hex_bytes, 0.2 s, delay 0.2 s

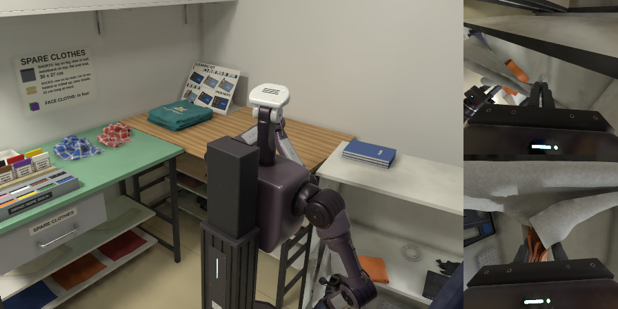R 543 1210 1337, 39 13 91, 5 -99 12, 39. L 439 961 1410, 65 63 43, 42 -77 48, 4. Base. Camera 1661, 1 43 90, 100 -2 0

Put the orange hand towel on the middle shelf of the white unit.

8017F47E48008008008BD800800800800800800FAB800800800
